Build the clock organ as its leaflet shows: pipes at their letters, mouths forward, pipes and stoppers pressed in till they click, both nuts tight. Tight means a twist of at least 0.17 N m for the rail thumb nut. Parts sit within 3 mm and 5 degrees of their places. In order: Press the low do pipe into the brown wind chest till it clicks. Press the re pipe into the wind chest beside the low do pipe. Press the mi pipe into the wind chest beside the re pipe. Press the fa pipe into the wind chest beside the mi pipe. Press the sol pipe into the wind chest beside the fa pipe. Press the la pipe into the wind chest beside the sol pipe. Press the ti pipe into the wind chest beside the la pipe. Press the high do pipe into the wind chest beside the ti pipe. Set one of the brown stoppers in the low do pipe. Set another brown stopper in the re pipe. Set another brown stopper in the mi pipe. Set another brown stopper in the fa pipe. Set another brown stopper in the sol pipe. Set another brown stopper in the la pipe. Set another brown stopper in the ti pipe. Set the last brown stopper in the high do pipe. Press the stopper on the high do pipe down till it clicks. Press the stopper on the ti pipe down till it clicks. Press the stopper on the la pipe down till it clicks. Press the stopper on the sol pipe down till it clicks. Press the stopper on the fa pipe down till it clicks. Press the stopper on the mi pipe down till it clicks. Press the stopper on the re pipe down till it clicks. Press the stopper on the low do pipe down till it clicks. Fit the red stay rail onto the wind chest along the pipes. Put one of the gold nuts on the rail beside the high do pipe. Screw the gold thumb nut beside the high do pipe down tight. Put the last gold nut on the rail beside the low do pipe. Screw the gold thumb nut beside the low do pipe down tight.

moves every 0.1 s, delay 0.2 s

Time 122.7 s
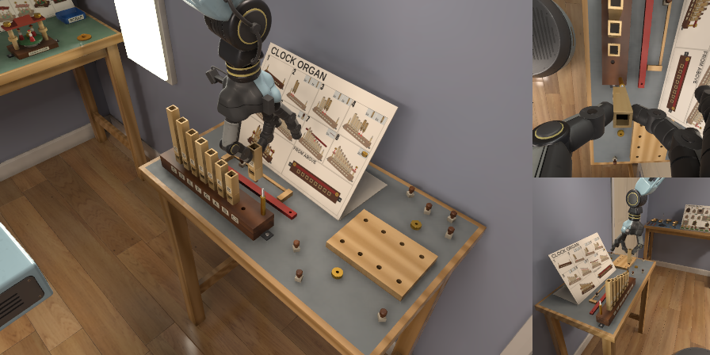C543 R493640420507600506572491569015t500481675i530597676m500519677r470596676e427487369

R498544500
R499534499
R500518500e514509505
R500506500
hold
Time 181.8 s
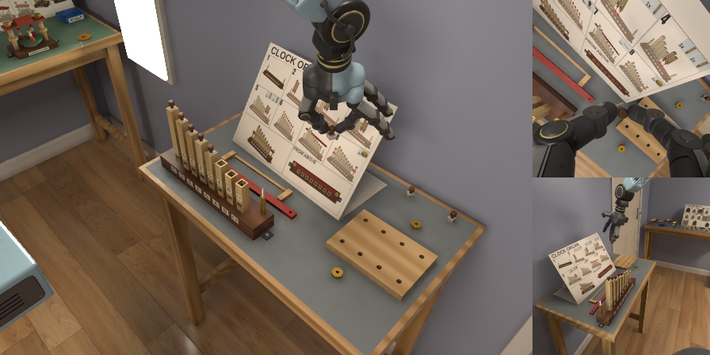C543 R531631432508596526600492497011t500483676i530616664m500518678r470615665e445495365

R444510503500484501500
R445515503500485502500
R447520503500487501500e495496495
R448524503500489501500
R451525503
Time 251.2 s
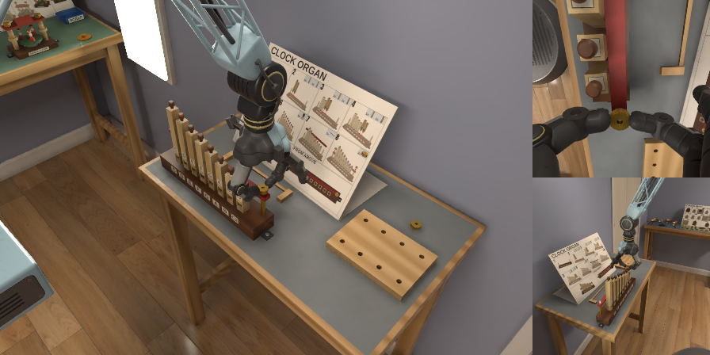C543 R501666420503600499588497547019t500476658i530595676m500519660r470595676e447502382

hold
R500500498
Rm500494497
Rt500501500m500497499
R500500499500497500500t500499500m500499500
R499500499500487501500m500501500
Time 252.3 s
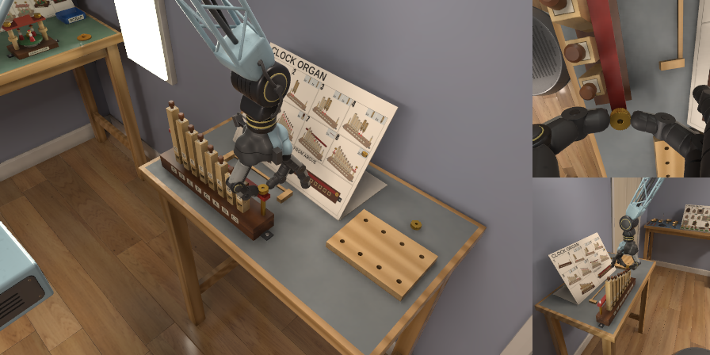C543 R501666420500600500577500564023t500475658i530595676m500521660r470595676e451503377

R501500500500470500500t500498500i500505497r500505497
R500500500500486500500t500501500i500517491m500502500r500515492
Ri500517491r500517491
Ri500516490r500520487
Ri500512491r500515489
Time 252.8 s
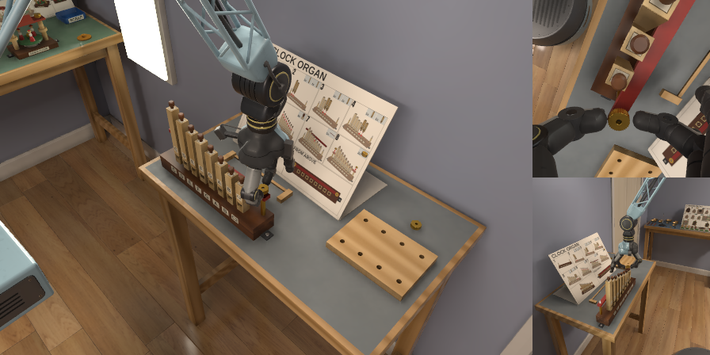C543 R500666420500600500537500593029t500472658i530605671m500524660r470604671e455504371

R497500498i500510492r500511491
R493500494i500509493r500507495
R496500492
R505499492
R509500491i500501499m500498499
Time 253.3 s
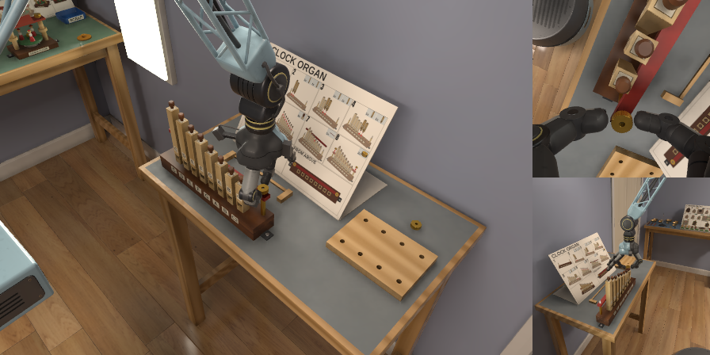C543 R499666419500600500537500593029t500473658i530623658m500526661r470624658e454503371

R509500488m500496498
R508500494m500495498
R509500505i500502498m500493497
R509501515m500492497
R508501520m500497499
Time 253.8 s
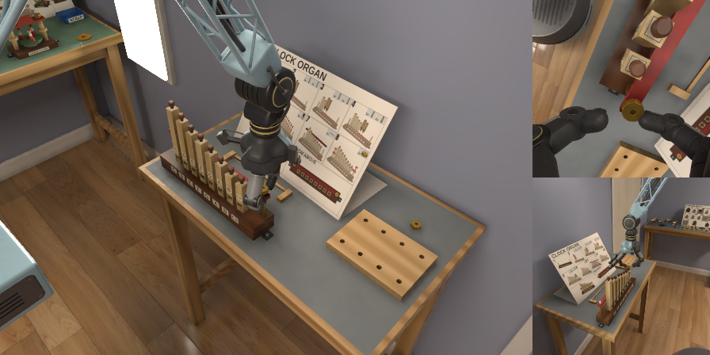C543 R503666416500600500537500593031t500473658i530623659m500527661r470624657e456504369

R501500514m500500501
R492500504i500503497m500502501
R486499502m500502501
R483500505t500503499
R485500510t500504499
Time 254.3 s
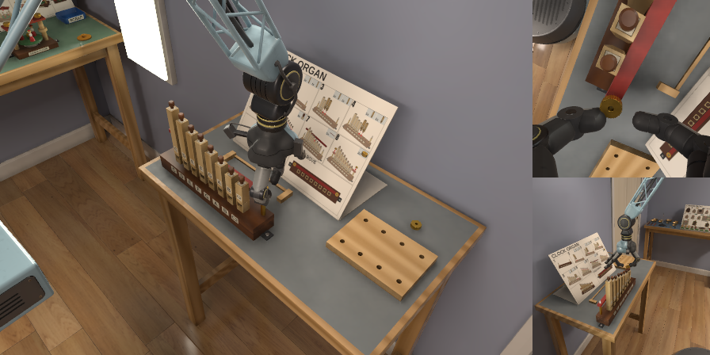C543 R504666421500600500537501593029t500471658i530623659m500523660r470624657e456505372

R490500513
R492500507t500505498
R491500495
R492500484t500505498
R493499480t500501500
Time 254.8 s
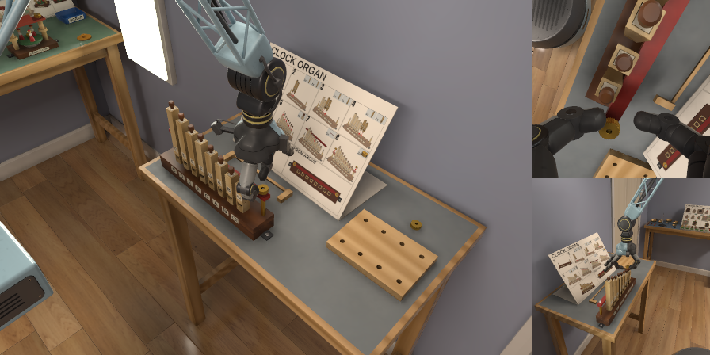C543 R498666424500600500537500593028t500473658i530622659m500524660r470624657e453503374

R499500485t500499501
R507500496t500498501
R513500500
R516501497
R514500492m500497499
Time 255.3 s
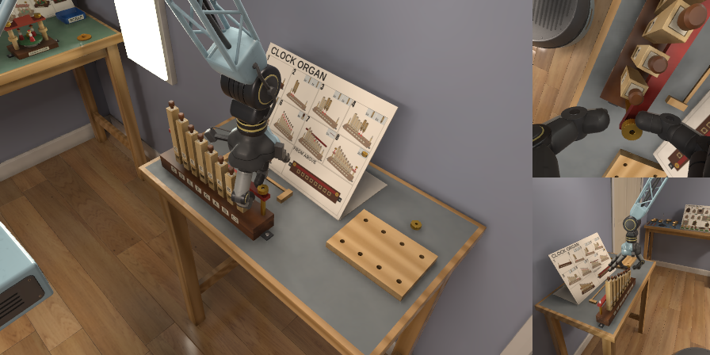C543 R497666418500600500537500593029t500474658i530622659m500526660r470624657e453502371

R510500488m500496499
R508500494
R508501505m500493498
R509500515m500493498
R508500520m500497499
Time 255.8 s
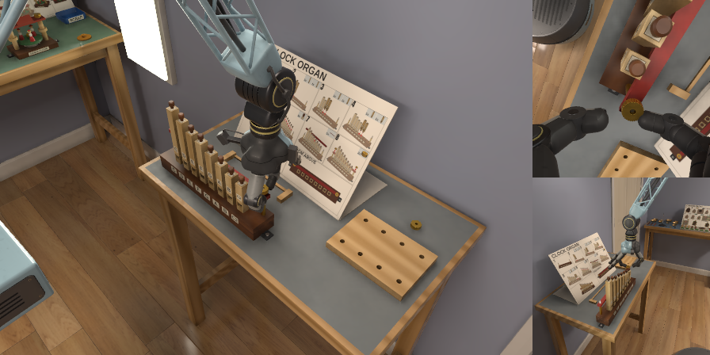C543 R503666416500600500537500593030t500473658i530622659m500527661r470624657e456504369

R501500514m500501500
R492500504
R486500502
R483501505t500503499
R485501510t500504499
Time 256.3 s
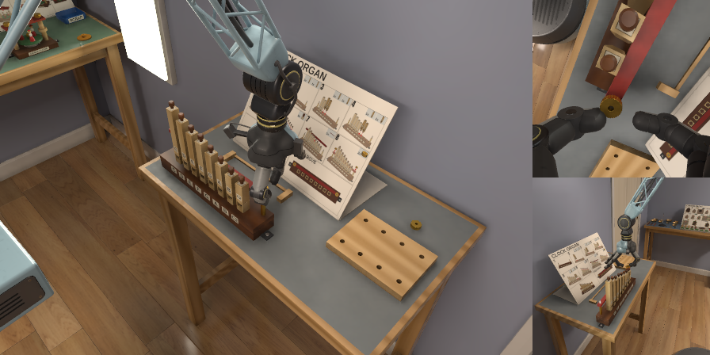C543 R504666421500600500537501593030t500471659i530622659m500524660r470624657e456505372

R490500513
R492499507t500505498
R492500495
R492500484t500505498
R493499479t500501500
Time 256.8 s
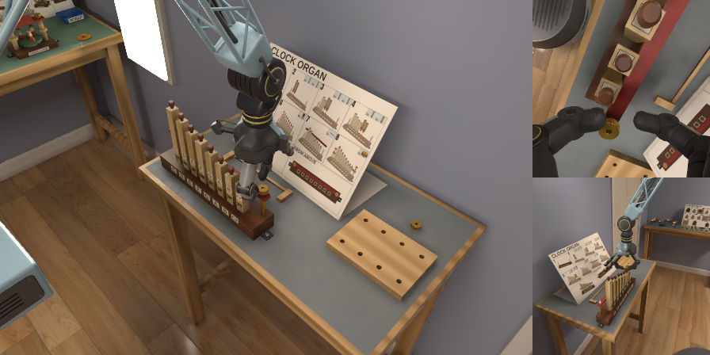C543 R498666424500600500538500593028t500473658i530622659m500524660r470624657e453503374

R499499485t500499500
R507500496t500498501
R513501500m500499500
R516501497
R514500492m500498500
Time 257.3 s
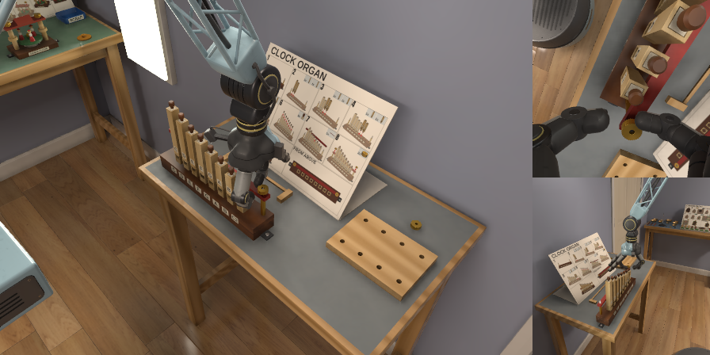C543 R497666419500600500537500593028t500474658i530622659m500526660r470624657e453502371

R510500487
R508500493m500495498
R509500505m500493498e507505498
R509501516m500492497e507507503
R508500520m500497499e505507508
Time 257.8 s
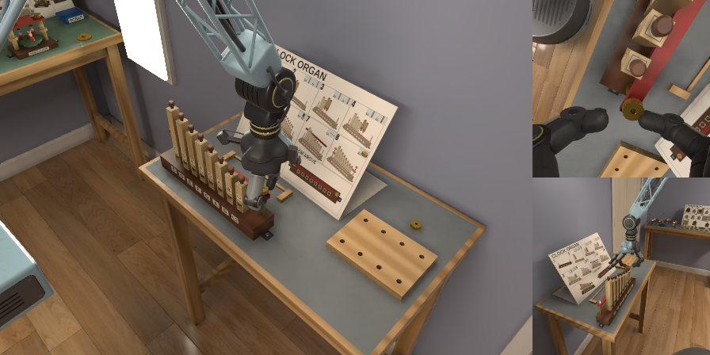C543 R503666416500600500537500593031t500473658i530622659m500528661r470624657e456504369

R501500514m500501500e501503507
R492500504e496498503
R486500502e493495502
R483500505t500503499e492495504
R485500509t500504499e493497507
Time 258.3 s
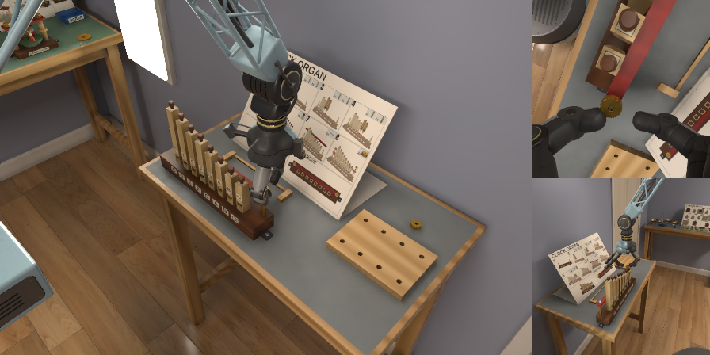C543 R504666421500600500537500593030t500471659i530622659m500524660r470624657e456505371

R490500513t500504498e495499509
R492500507t500505498e496498505
R491500496e496496498
R492500484t500505498e495494492
R494499479t500501500e496493490
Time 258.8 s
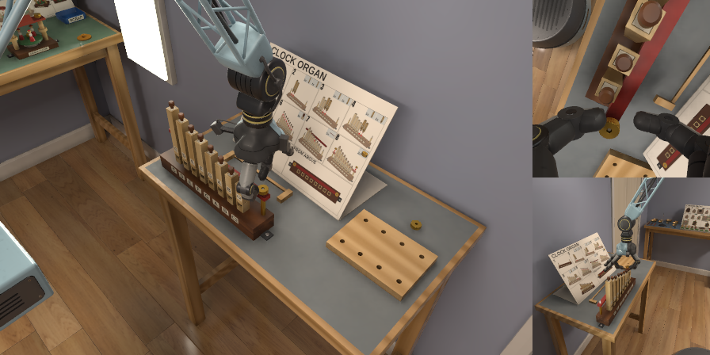C543 R498666424500600500537500593028t500473658i530622659m500524660r470624657e453503373

R499500485t500499501e499496492
R507500496t500498501e504501496
R513501500e506504498
R516501497m500499500e507505497
R514501491e506503494
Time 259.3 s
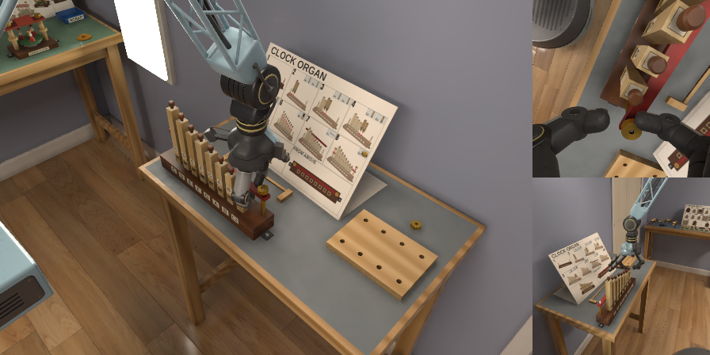C543 R497666419500600500537500593028t500474658i530622659m500526660r470624657e453502370

R510500487m500497500e505501492
R508500493m500495499e504501496
R509500505m500493498e505504502
R507501511m500492497e504505505
R504500508m500497499e501502504
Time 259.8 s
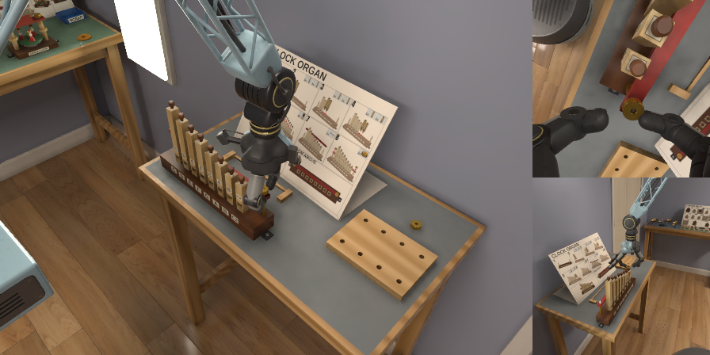C543 R503666416500600500537500593031t500474658i530622659m500528661r470624657e456504368

Rm500501500
hold
hold
R501501505501500500500
R503501513
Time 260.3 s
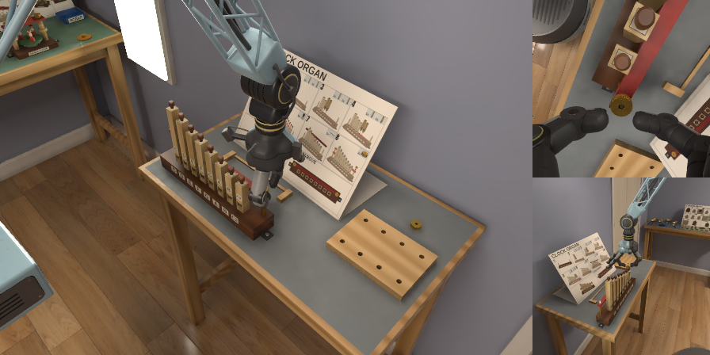C543 R505666418500600500537500593027t500474658i530622659m500524660r470624657e457505369

R501501512
R493500505
R486500502
R482501505t500503499
R485501510t500504499
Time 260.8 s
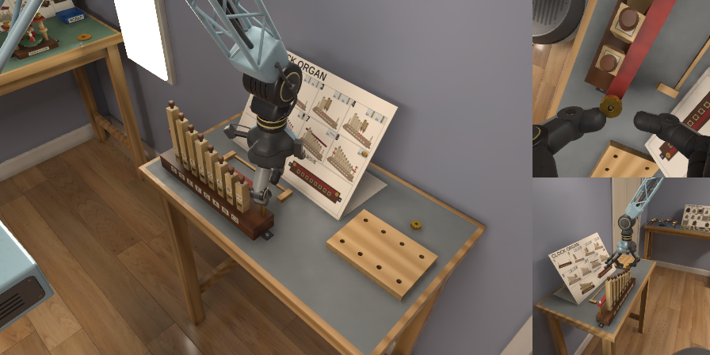C543 R504666421500600500537500593030t500471659i530622659m500524660r470624657e456505371

R489500514
R492500507t500505499
R492500495t500506498
R492499484
R493499480t500501499
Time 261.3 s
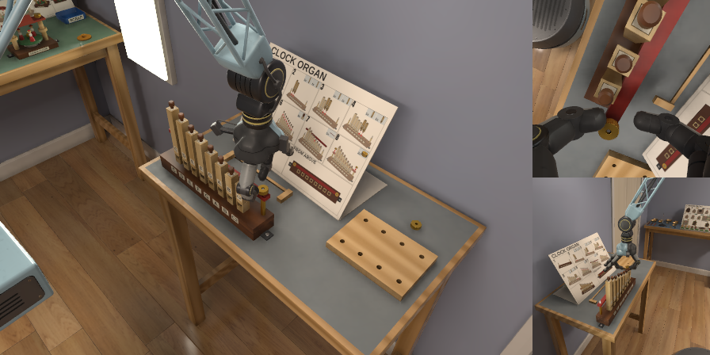C543 R498667424500600500537500593028t500473658i530622659m500524660r470624657e454504373

R499500486t500498500
R507500496t500498501
R513500500
R516500497m500499500
R514500492
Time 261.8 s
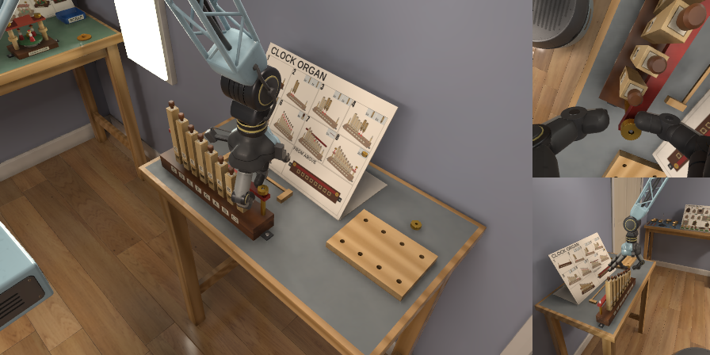C543 R497666419500600501537499593028t500474658i530622659m500526660r470624657e454503370

R510500488
R508500493m500495499
R508500505
R508501516m500493498
R508500520m500497499
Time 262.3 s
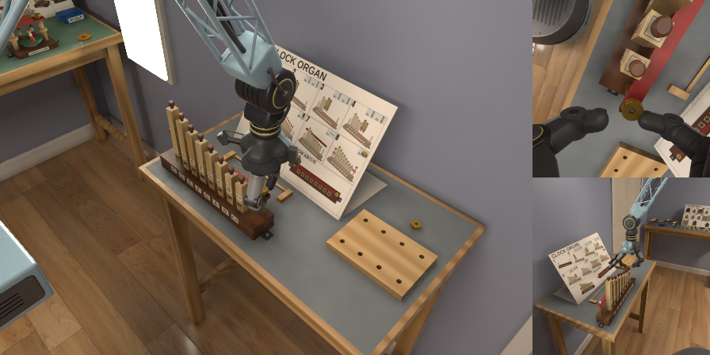C543 R503666416500600500537500593031t500474658i530622659m500527661r470624657e456504368

R502500514m500501500
R493500504
R485500502
R482500505t500503499
R485500510
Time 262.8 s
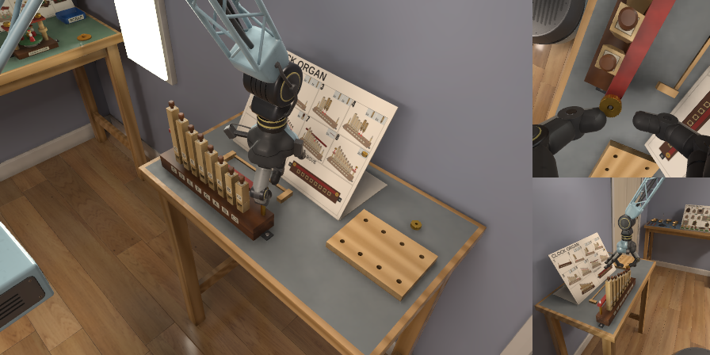C543 R504666421500600500537500593030t500471659i530622659m500524660r470624657e456505371

R490500513t500504498
R492500507t500505498
R491500495
R492500484t500505498
R494499480t500501500
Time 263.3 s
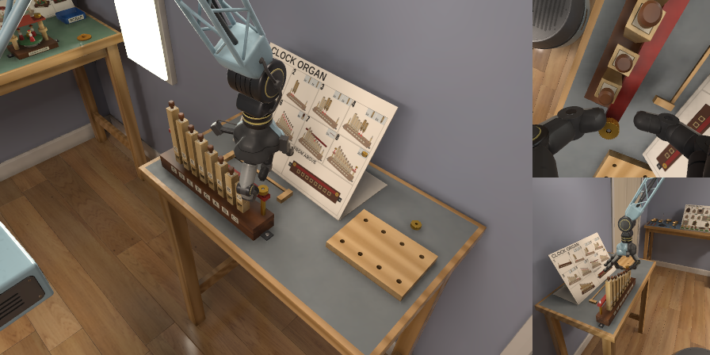C543 R498667424500600500537500593028t500473658i530622659m500524660r470624657e453503373

R499500486t500499501
R507500496t500498501
R513500500
R516500497
R514501492
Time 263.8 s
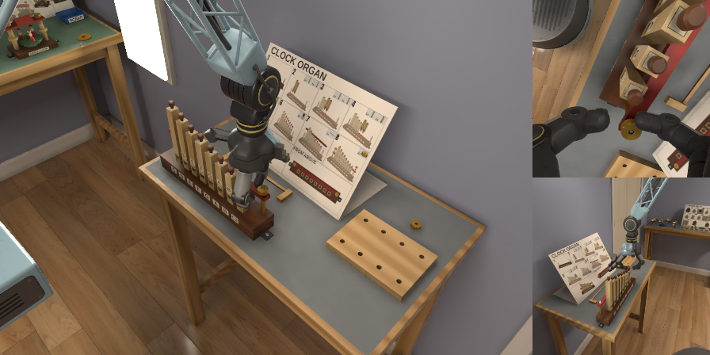C543 R497666419500600501537499593028t500474658i530622659m500526660r470624657e453502370

R510501488m500497499
R508500493m500495499
R509500504m500494498
R508500515m500493498
R507500520m500497499
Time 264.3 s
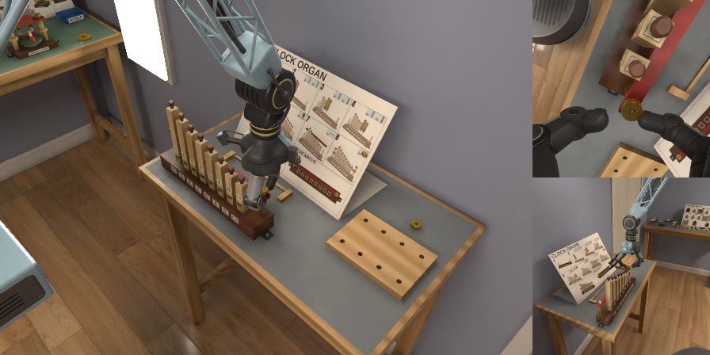C543 R503667416500600501537500593031t500473658i530622659m500527661r470624657e456504369

R502500514m500501500
R493500504
R486501503
R483500505t500504499
R486500509
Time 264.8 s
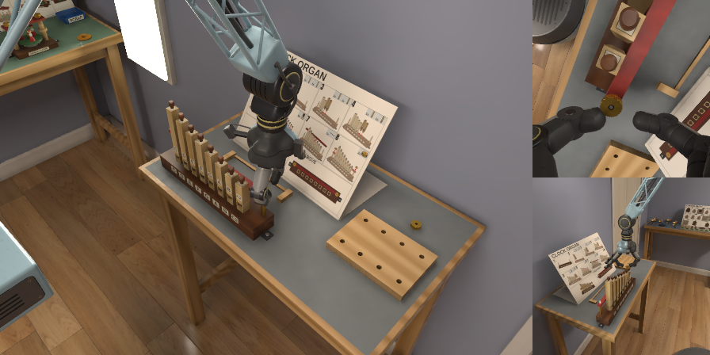C543 R504666421500600500537500593030t500471659i530623659m500524660r470624657e456505371

R490500513t500505498
R491500508
R491500496t500506498
R492500484t500505498
R494499479t500501500
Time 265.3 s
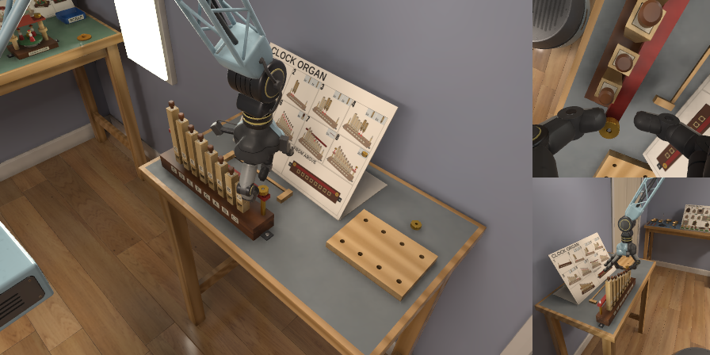C543 R498667424500600500537500593028t500473658i530623659m500524660r470624657e453503374

R499500486t500498500
R507500496t500498501
R512500500m500499500
R516500497
R514500492t500499500
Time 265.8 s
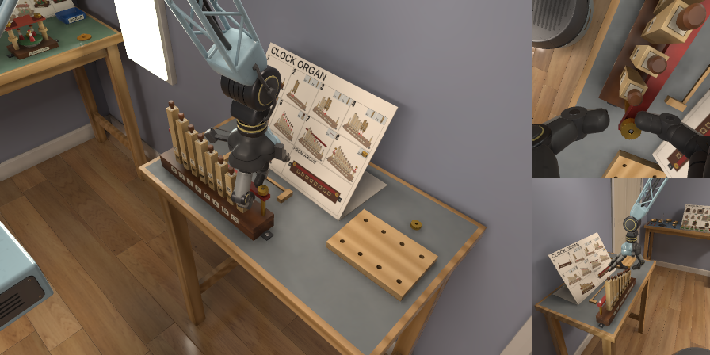C543 R497666419500600501537499593028t500474658i530623659m500526660r470624657e453502371

R510501488
R508501493m500495499
R509501504
R509500515m500493498
R507500520m500497499
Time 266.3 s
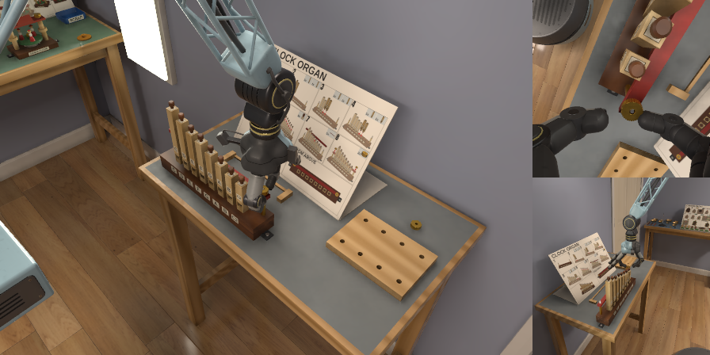C543 R503667416500600501537500593031t500474657i530623659m500527661r470624657e456504369

R501500514m500501500
R493500505
R486501503t500503499
R483501505t500504499e495496501
R485500509t500505499
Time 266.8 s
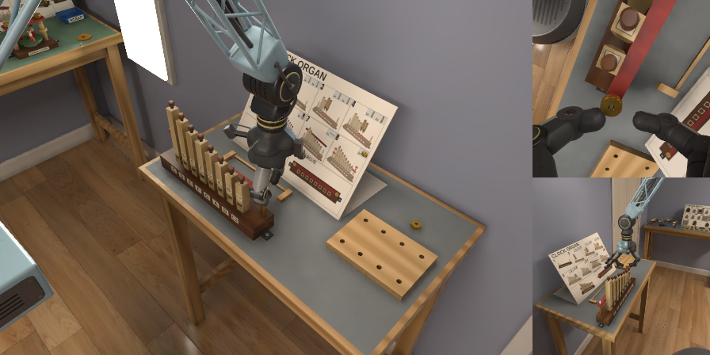C543 R504666421500600500537500593030t500470659i530623659m500524660r470624657e456505372

R490500512
R491500507t500506499
R491500496
R493500490t500505498
R497500492t500500499
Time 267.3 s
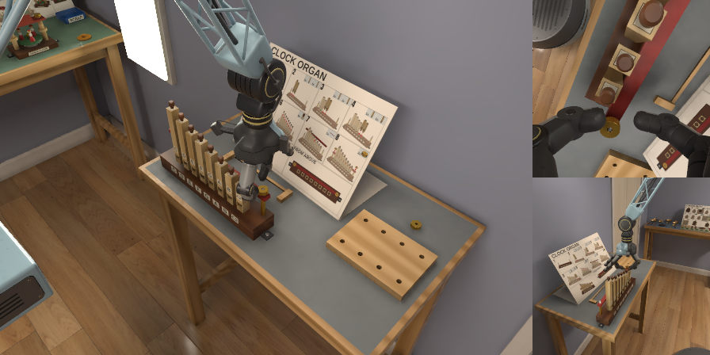C543 R497667424500600500537500593028t500473658i530623659m500524660r470624657e453503373

Rt500498500
hold
hold
R504500498500487500500
R511501496500467500500
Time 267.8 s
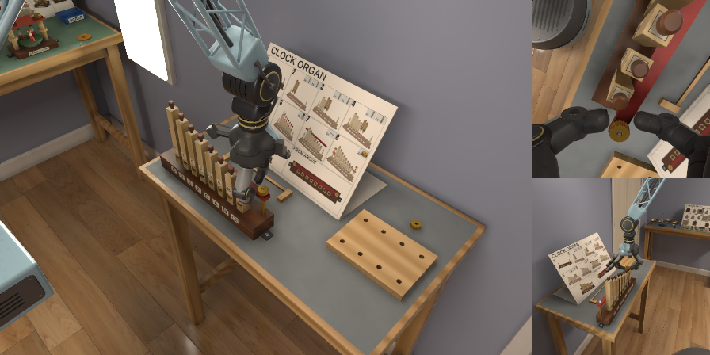C543 R496667422500600500537500593027t500474658i530623659m500524660r470624657e453503372

R514501494500461500500
R509501495500476500500
R503500499500492500500
hold
hold
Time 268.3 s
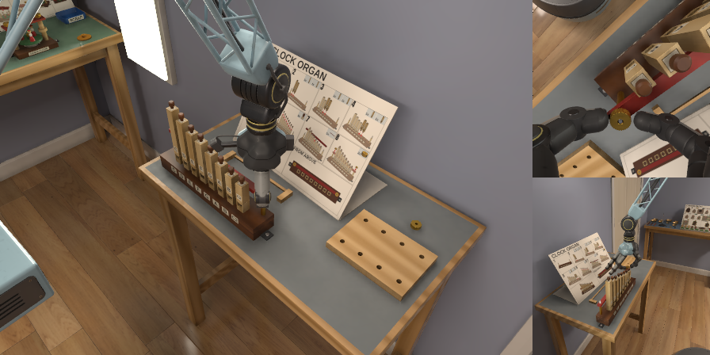C543 R500667420500600500495500600027t500474658i530623659m500524660r470624657e458505366

R500500500500489500500t500503500i500502498m500497500
R499500500500480500500t500505500m500495500
R500500500500485500500
R500500500500497500500t500499500m500495500
R500500501500503500500t500500499m500497498
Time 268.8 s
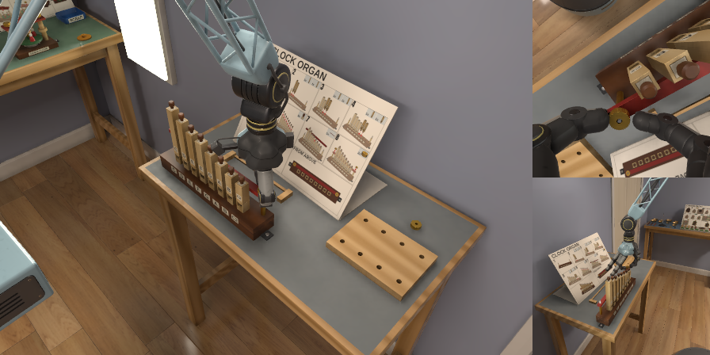C543 R500667420500600500478500598022t500476658i530622659m500521660r470624657e460506364

R500500501500504500500t500505497i500499500m500490495r500496503
Rt500511495i500496503m500485492r500493506
R500500500500504500500t500512494i500493506m500484491r500493506
R501499500500519500500t500512495i500494505m500483491r500492506
R501499500500535500500i500495503r500492506
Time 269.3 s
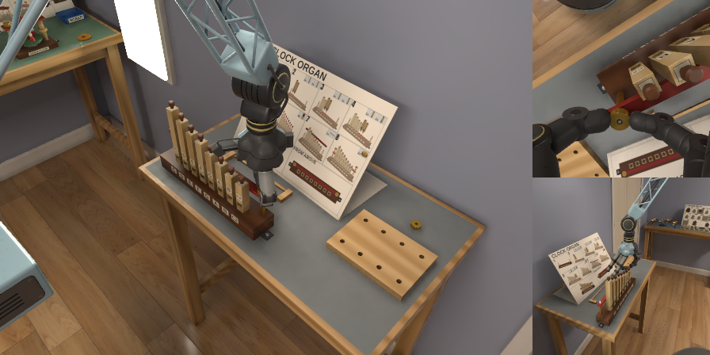C543 R500667420500600500481500598018t500477657i530616665m500518659r470620661e459506365

R501499501500544500500i500496503r500492506
R501500500500546500500i500498501m500482491r500492505
R501500500500546500500i500501499r500492505
R501500500499543500500
R501500500499527500500i500497502r500493504
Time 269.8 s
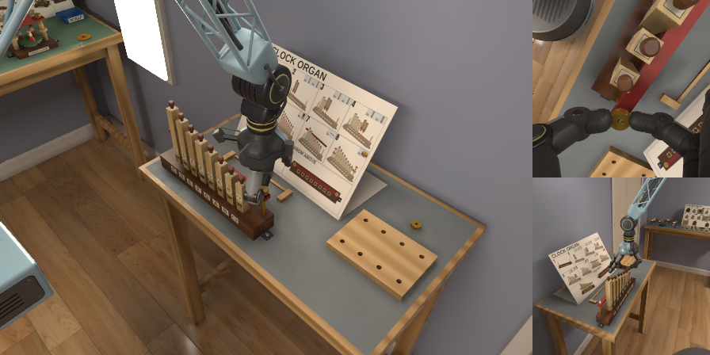C543 R501667420500600500546500589018t500478657i530608670m500519659r470608670e454504373

R500500499500510500500i500495503
R500500499
Rr500497501
R500500499500501500500i500498501
R500500499500508500500i500498501r500497501
